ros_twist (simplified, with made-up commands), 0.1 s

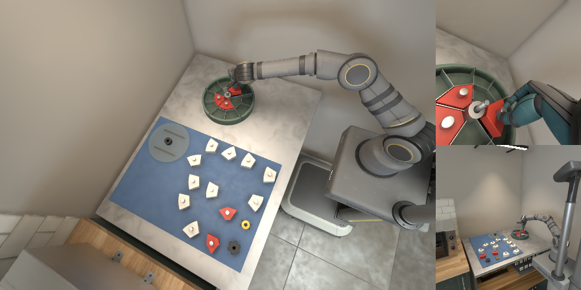R 667 -94 95, 0 0 -100, 70 -72 0, 3, tips 13 29 105, 13 52 105, 5 38 55. Base. Camera 408 418 855, 24 -28 -93, -90 -43 -10

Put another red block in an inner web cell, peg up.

twist: {linear: {x: -0.001, y: -0.002, z: -0.031}, angular: {x: 0.00, y: 0.00, z: 0.00}}
gripper: {position: 0.000}
thumb: {thumb_x: 0.000, thumb_y: 0.000, thumb_z: 0.000}
index: {index_x: 0.000, index_y: 0.000, index_z: 0.000}
middle: {middle_x: 0.000, middle_y: 0.000, middle_z: 0.000}
cmd_vel: {linear: {x: 0.000, y: 0.000}, angular: {z: 0.00}}
